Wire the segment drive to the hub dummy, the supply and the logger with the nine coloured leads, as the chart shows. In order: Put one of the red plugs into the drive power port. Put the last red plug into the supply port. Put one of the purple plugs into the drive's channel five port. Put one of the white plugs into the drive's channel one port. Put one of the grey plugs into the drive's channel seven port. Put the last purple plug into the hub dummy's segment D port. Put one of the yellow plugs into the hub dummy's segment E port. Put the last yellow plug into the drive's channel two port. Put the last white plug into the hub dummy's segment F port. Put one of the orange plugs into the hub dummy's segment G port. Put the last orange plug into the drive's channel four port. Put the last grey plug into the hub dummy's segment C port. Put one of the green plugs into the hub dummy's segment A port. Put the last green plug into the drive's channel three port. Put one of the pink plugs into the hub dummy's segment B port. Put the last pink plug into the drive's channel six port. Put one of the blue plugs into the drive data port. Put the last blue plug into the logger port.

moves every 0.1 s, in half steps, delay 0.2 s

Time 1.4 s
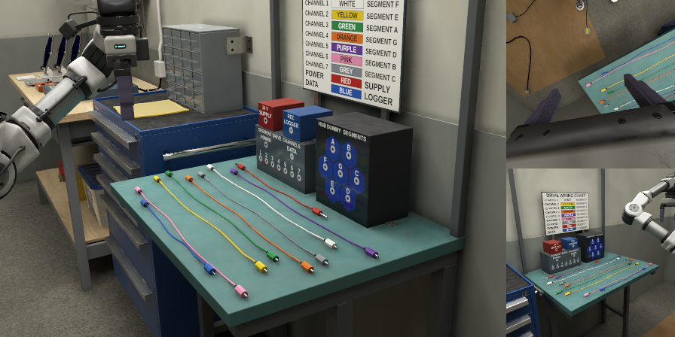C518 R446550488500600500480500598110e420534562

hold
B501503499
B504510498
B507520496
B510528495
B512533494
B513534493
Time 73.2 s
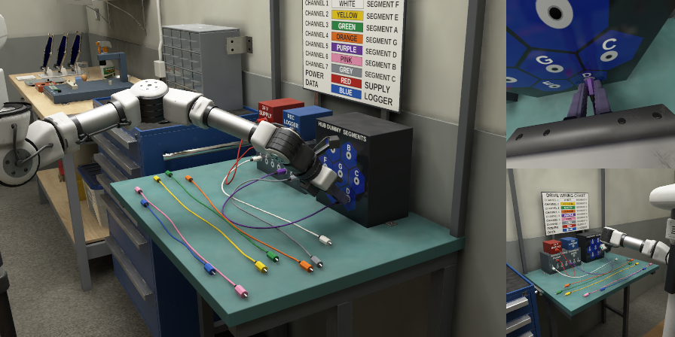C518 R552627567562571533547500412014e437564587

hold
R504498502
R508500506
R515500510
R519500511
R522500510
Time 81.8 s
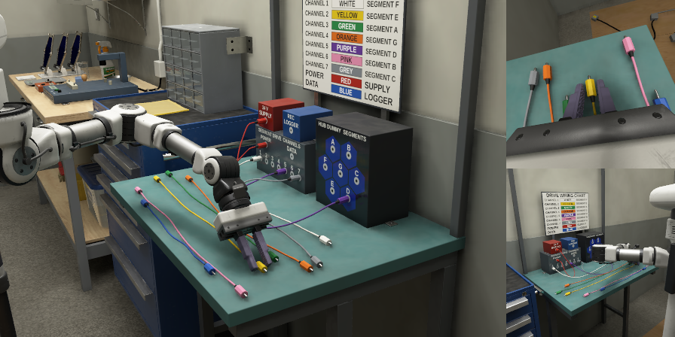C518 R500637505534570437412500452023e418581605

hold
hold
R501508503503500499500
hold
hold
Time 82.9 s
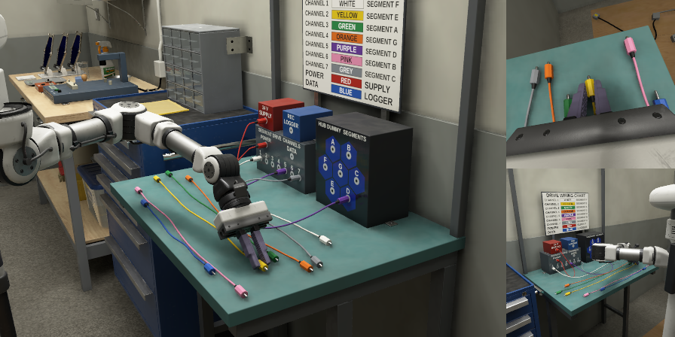C518 R502634506537571440415500448014e418577605

R524442538500464500500
R522460546500464500500
R520472554501464498500
R520480559498464499500
R520486561500464500500
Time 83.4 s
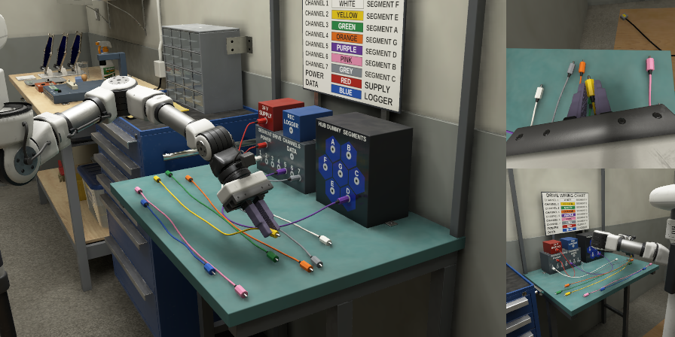C518 R507622515552571452433500426014e414564605

R519490562500462500500
R517492561500462500500
R516494563500464500500
R517494566500464500500
R517496566500464500500
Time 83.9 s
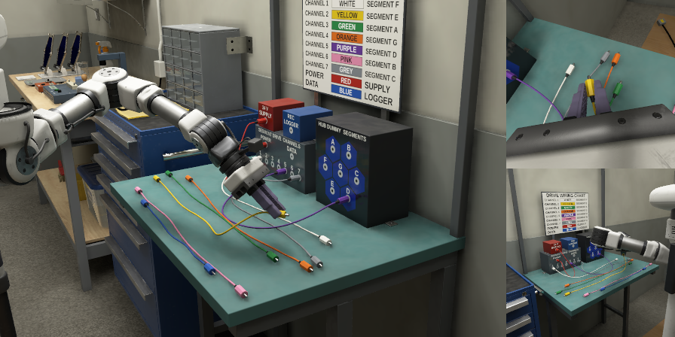C518 R513618533566571474464500407014e408558607

R519498567500462500500
R520498565500462500500e501496498
R521500566500464500500
R524502565503464499500
R526506566502464501500
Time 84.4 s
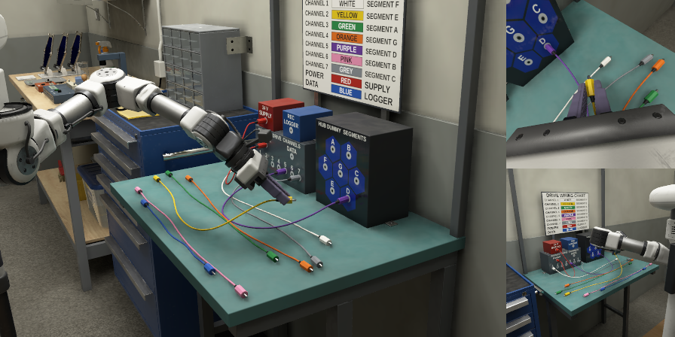C518 R518617551571571497497499400014e407558608

R529508563500464500500
R538512565500464500500
R545518564501464498500
R552526558501466498500
R555532551500470500500e551522473
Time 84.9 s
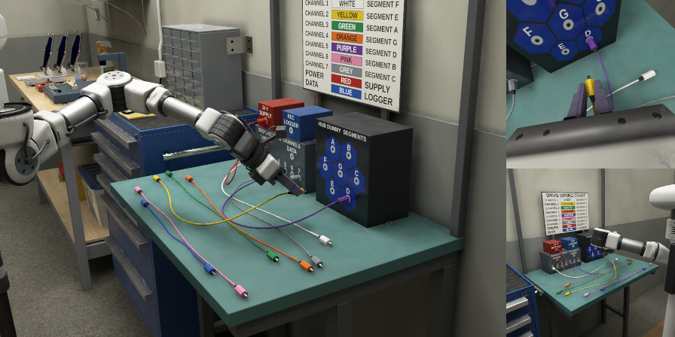C518 R527620568567571521530500404014e414562605

R547528541500476500500
R533520527500484500500
R517510515501492498500
hold
R500500500500500500500
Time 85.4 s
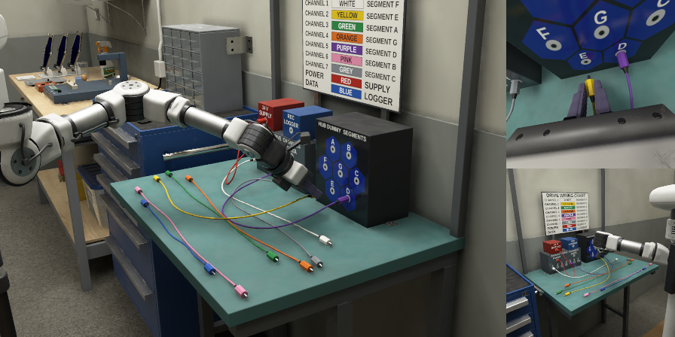C518 R537627578562571533547500412014e423567600

hold
hold
R511500505501500498500
R522500510
R523500511501500498500
R520500510
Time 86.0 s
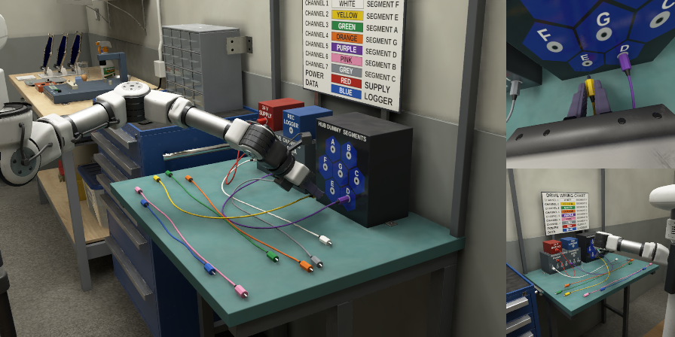C518 R539627579563570534547500412014e424567600

R516500508
R514500507
R513500506
R514500509
R517500511
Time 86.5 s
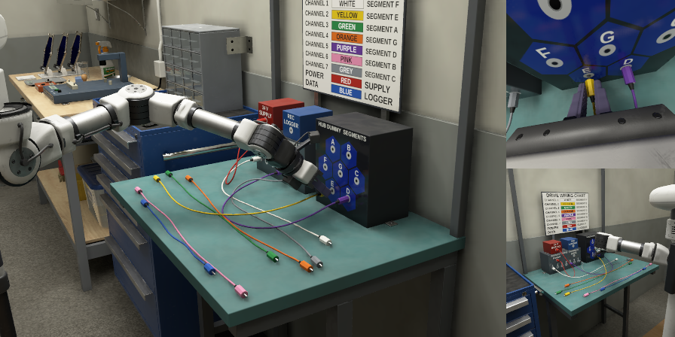C518 R543627581563570534547500412014e426568598

R519500511
hold
hold
R503500504
R498500499
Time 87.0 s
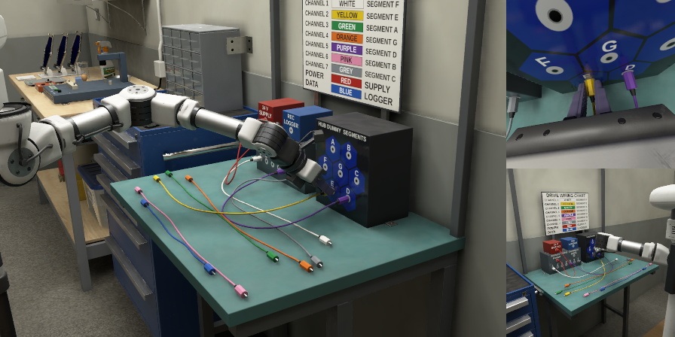C518 R545627581562571533547500412014e427569597

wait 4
R498498499
R496498498
hold
hold
R496498498500500500510
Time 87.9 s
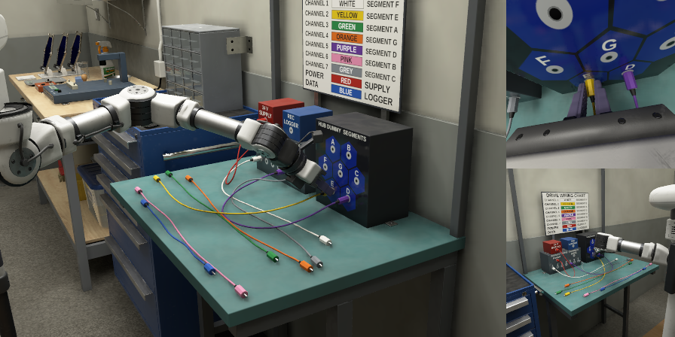C518 R545627581563570534547500412014e427569598

R496498498500500500509
hold
hold
R489498495499500502500
R469496485
R445492471
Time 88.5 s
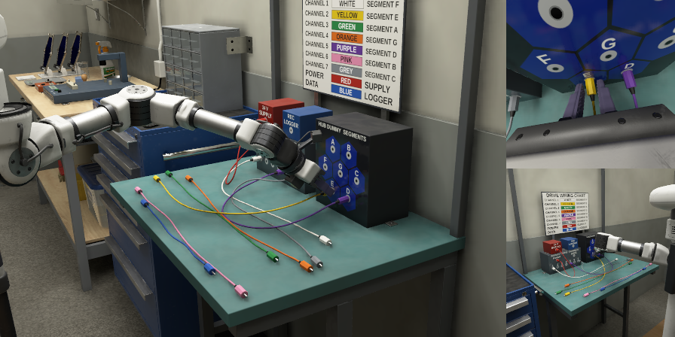C518 R544626581563570534547500412023e426568598

R423488458499500502500e463472522
R407486453499498502500e458466522
R399484456499496502500e456468521
R399480475499488502500e458470518
R399470502499478502500
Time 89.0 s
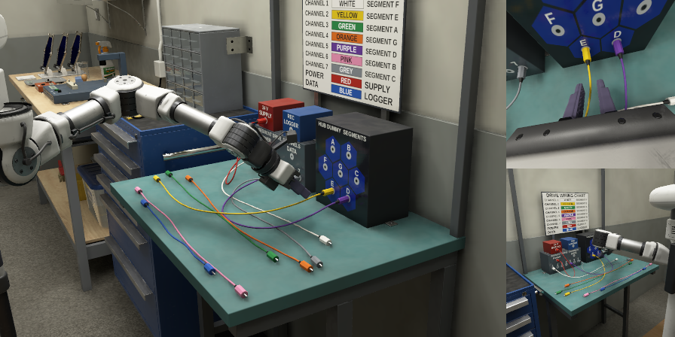C518 R526624572562570534548500412023e419563603

R403466531500468500500
R408472553500464500500
R414482567499462502500
R418490574501460503500
R421492577502460501500e449484513
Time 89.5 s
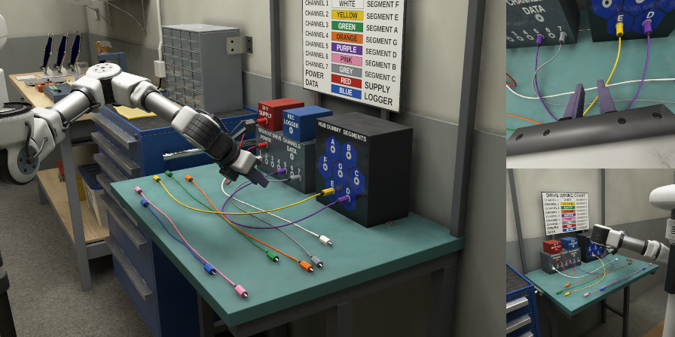C518 R498616579551571549570499428023e402555609

R421494580500460500500e446484511
R421498582499460502500
R421500582499460502500
R421500582500460500500
R421502582500460500500
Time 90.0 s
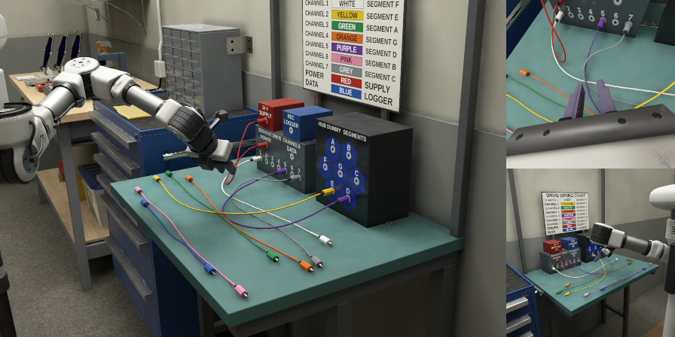C518 R477615600530571564591500458023e387552613

R421502582502462501500
R422504582502462501500
R423504581500460500500
R423506581500460500500
R421506580500462500500
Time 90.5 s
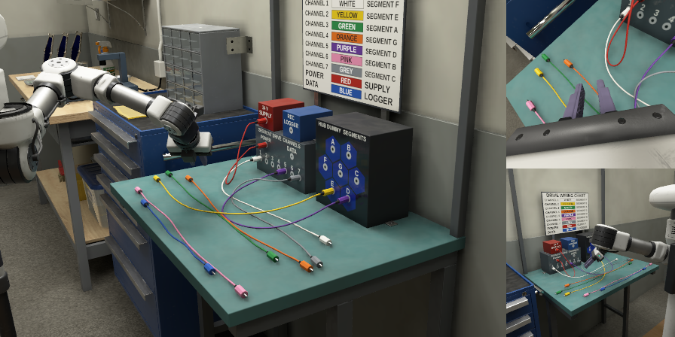C518 R458615620508571570599500488023e375552614

R423508576500462500500
R422510574499462502500
R423516572499462502500
R430524562500464500500
R439538544502468501500
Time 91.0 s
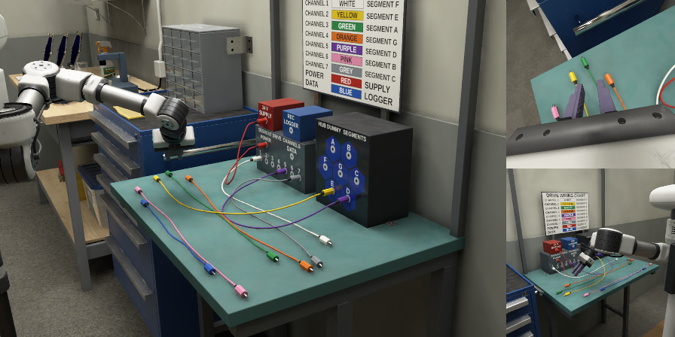C518 R438618640483571568597500524023e362554615

R456544523502476501500
R473544505500484500500
R487532498500490500500
R495516497
hold
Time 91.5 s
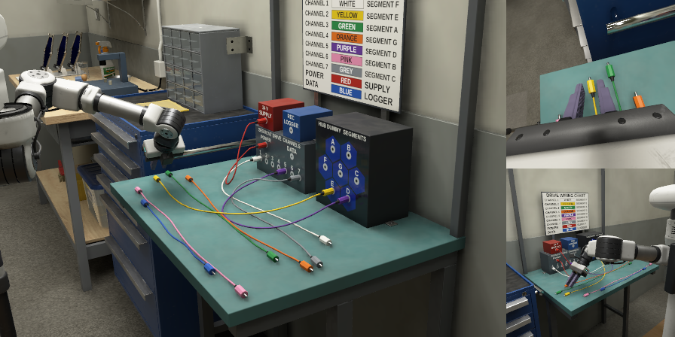C518 R425628648468571563589500545023e357559616

R501500498
hold
R497506505
R491516514
R488528516
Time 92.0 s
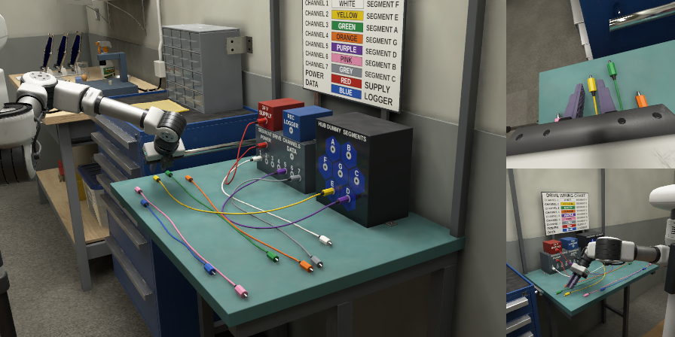C518 R425629647467571563589500546023e358560616

R489536513
R494536508
R498528504
R500516500
hold
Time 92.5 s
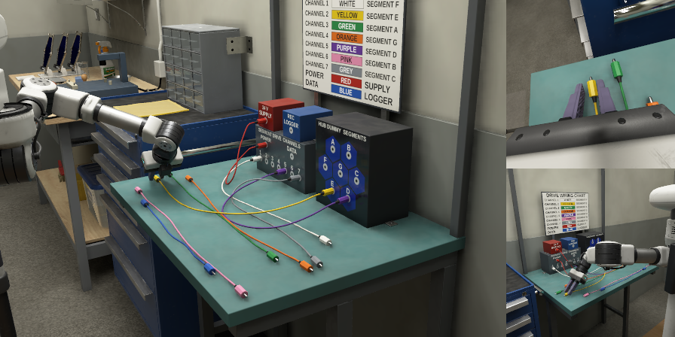C518 R423637651467571563589500546023e357564617

hold
R500506500500500500478
hold
hold
hold
hold
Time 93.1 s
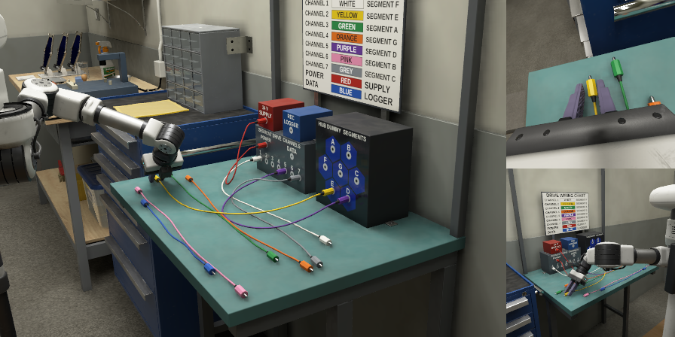C518 R423638651467570563589500546023e357565617

hold
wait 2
R505486503498508499500
R511464505498516499500
R520438505500526500500
R524426501500534500500
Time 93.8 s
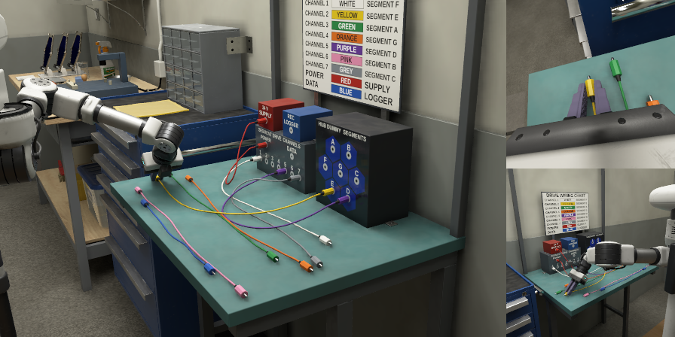C518 R423636651469571564590500543014e357564617

R530438492500538500500e476450482
R536456484500538500500
R543470476500536500500
R543478470500536500500
R543486465500538500500e487512500
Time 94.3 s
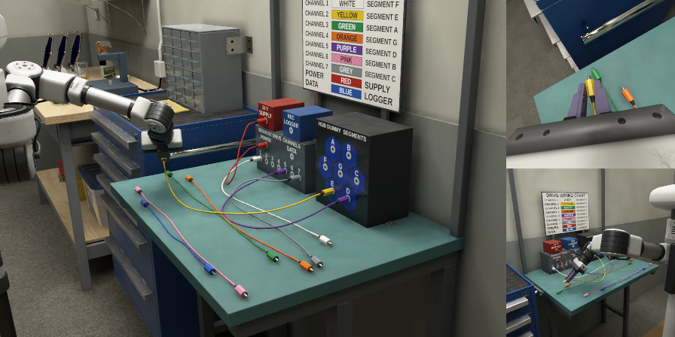C518 R431621649491571570599500513014e351553613

R546490464500538500500e484530506
R547496467500538500500e487524505
R548498470500536500500
R548500474501536498500
R550502480501538498500
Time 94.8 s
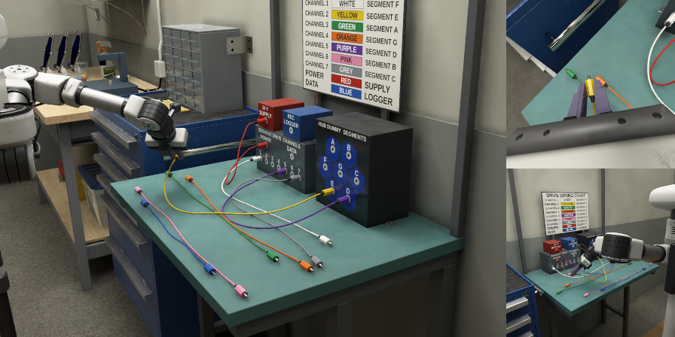C518 R445618639517571569597501476014e348555613

R550504489500538500500
R552506494500538500500
R551510500500538500500
R551514505498538499500
R552518512498538499500
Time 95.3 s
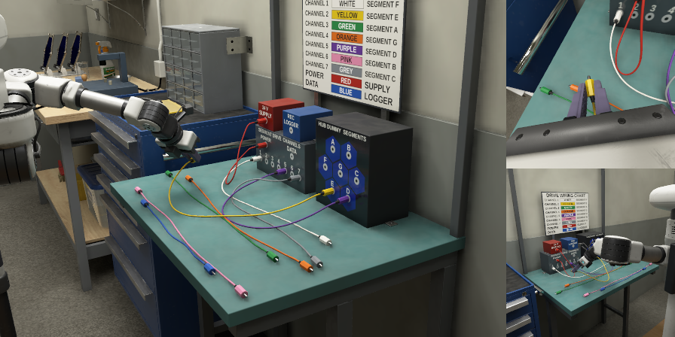C518 R458619636539571559583501444014e348558613

R554520517500538500500e511512505
R558520522500536500500e521510508
R567520526500536500500e535512510
R577524533500534500500e549516513
R586524539501530498500e567516513
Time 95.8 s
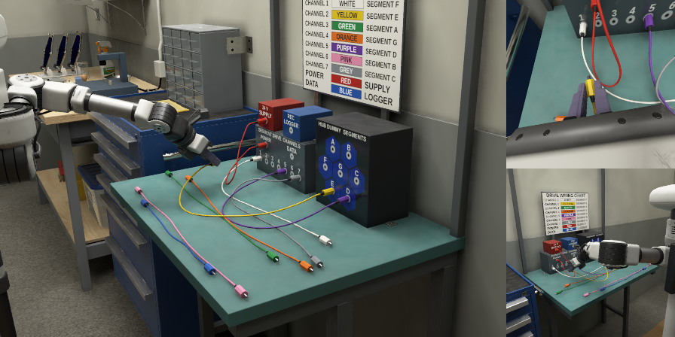C518 R472623640555571544562500422014e350561615

R586518542501518498500e574520512
R578512540
R560508531
R542506523500500500500
R523502511
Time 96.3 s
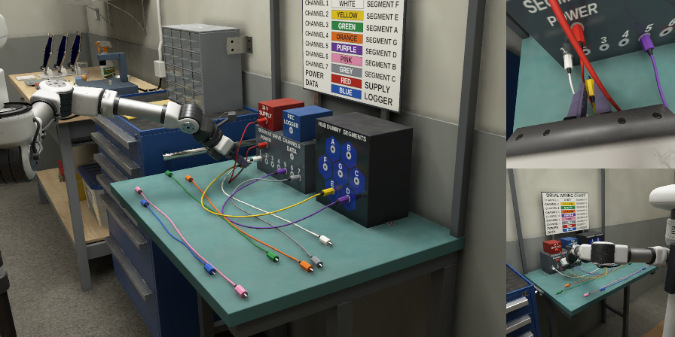C518 R494629651562571534547500412014e370567618

hold
hold
hold
R513500506500498500500
R523502511501498498500
R525502512501498498500
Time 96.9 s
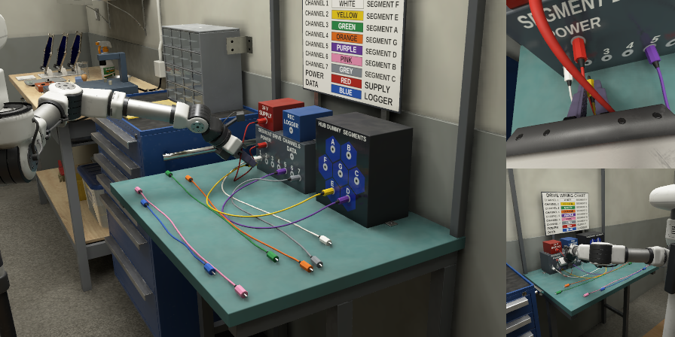C518 R497629653562571534547500412014e373568618

R519500511
R516498508
R514500509
R514502507
R514500507
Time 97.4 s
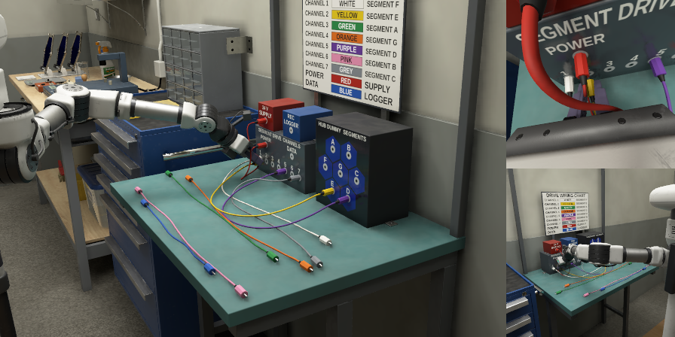C518 R503629655562570535548500412014e379570618

R515500510
R519500511
hold
hold
hold
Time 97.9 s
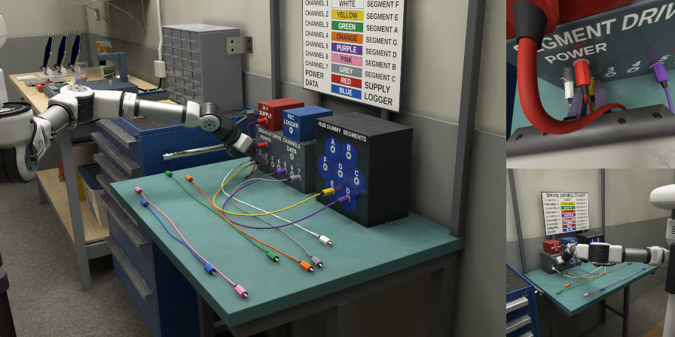C518 R505629656562571534548500412014e382570617

R504500502
R498500499
R496498498
hold
hold
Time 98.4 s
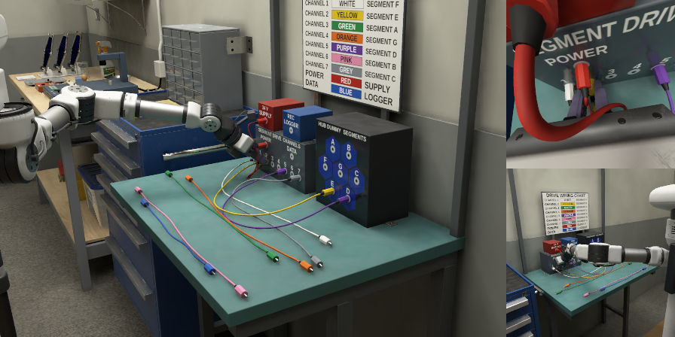C518 R505629657563570535548500412014e381570618

R496498498500500500510
R496498498500500500509
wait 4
R491500496
R469496485
R443492470499500502500
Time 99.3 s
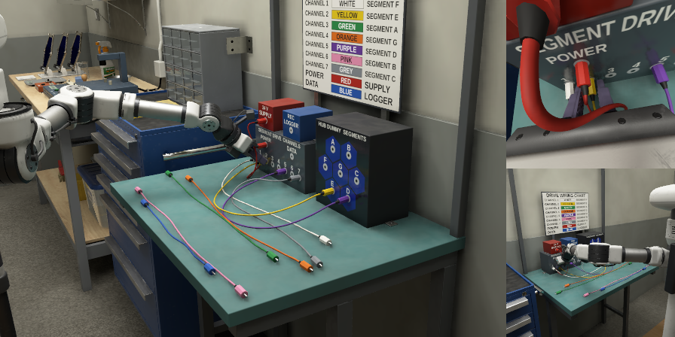C518 R504629656562570535548500412023e381570618

R421488457e423468498
R410486448497502501500e408464493
R407484440499504502500
R423476429499512502500
R446464414499524502500
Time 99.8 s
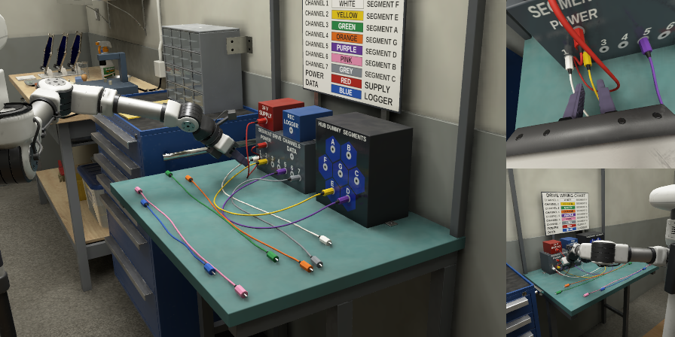C518 R486626646562570534548500412023e360563617

R476460402499532502500
R505466398500536500500e486468489
R528476400500540500500e511478496
R543484401497540501500e530490503
R550490402497540501500e545502508
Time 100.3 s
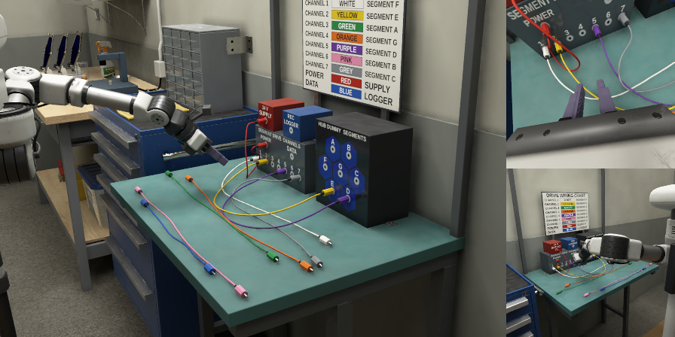C518 R478618625568571521529501404023e350556613

R554492402500540500500
R556496403500540500500
R560498404500540500500
R562500403500538500500
R562500403500538500500
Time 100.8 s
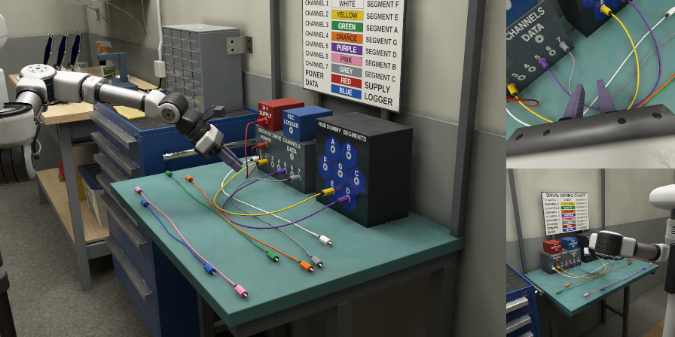C518 R490615599570571495492500400023e361556615

R562502403500538500500
R561504405498538499500
R563504406498538499500
R563504406500540500500
R563506406500540500500
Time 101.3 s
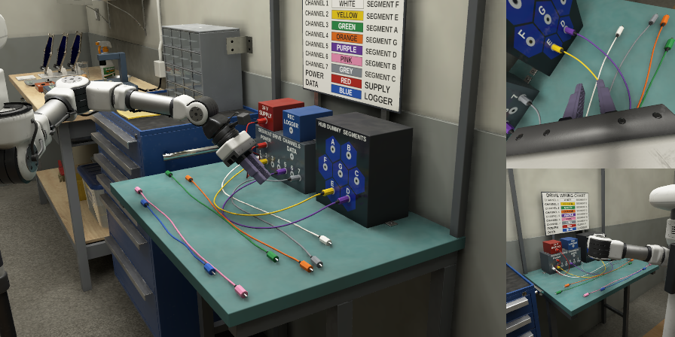C518 R507615574564571471458500409023e383565617

R562508408500538500500
R561512410500538500500
R561514412500538500500
R554524424500536500500
R546536442501530498500
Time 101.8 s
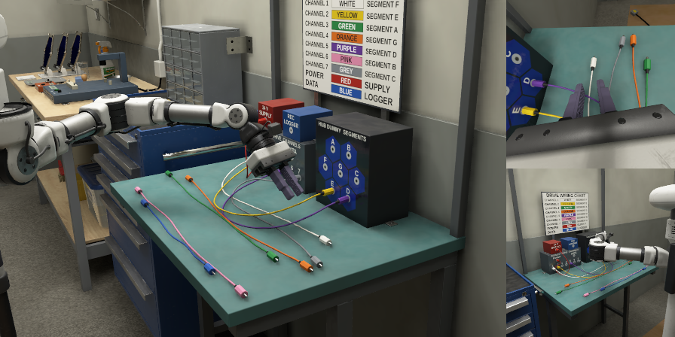C518 R524617549549571450429500430023e410576609

R532544466499524497500
R517546488500516500500
R506534501500508500500
R502516501
hold
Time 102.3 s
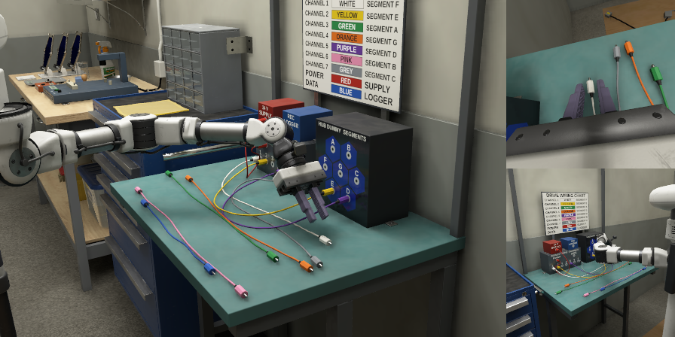C518 R534628536534571438413500451023e428588598

hold
R508510493
R513522486
R513534486
R509538491
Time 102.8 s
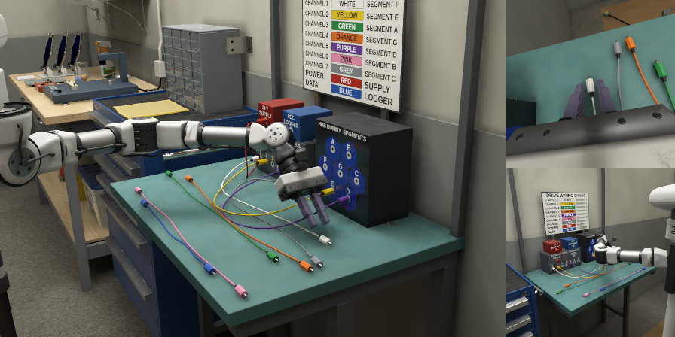C518 R535629536534571438412500452023e428588597

R504532495
R503522499
R502510501
R500504500
R500504500500500500477
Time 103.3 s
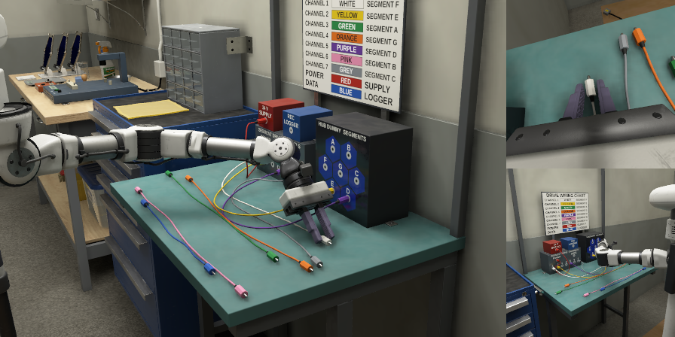C518 R537638534534571438412500452023e430593595

hold
hold
hold
hold
hold
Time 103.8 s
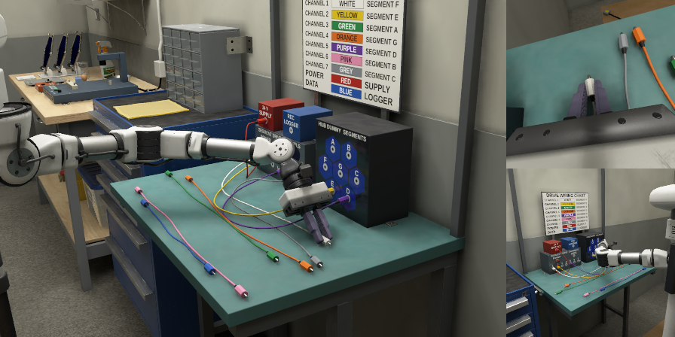C518 R537638533534570438412500452014e430593595

R502486501502492501500
R504466502502484501500
R503444504500476500500
R500434509500468500500
R498440519500464500500
R494452526500464500500
